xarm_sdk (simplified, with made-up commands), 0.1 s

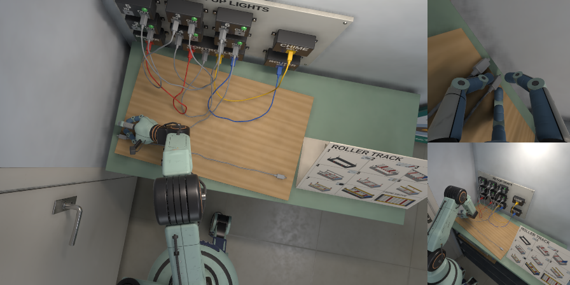R 443 340 889, 9 83 -55, 88 19 43, 25, tips 0 -19 147, 18 11 147, -18 10 147. Base. Camera 347 27 2015, 8 -1 -100, 17 -98 2
arm.set_servo_cartesian([442.9, 339.7, 889.4, 141.8, -45.8, 131.6])
arm.set_gripper_position(147)
arm.move_thumb(0.0, -19.3, 146.6)
arm.move_index(18.0, 10.6, 146.8)
arm.move_middle(-17.9, 10.3, 146.8)
base.move(0.0, 0.0, 0.0)

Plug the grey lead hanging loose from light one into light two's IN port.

arm.set_servo_cartesian([442.9, 339.7, 888.4, 141.8, -45.8, 131.6])
arm.set_gripper_position(149)
arm.move_thumb(0.0, -18.9, 147.6)
arm.move_index(15.5, 9.2, 146.8)
arm.move_middle(-15.4, 8.8, 146.8)
base.move(0.1, 0.0, 0.0)
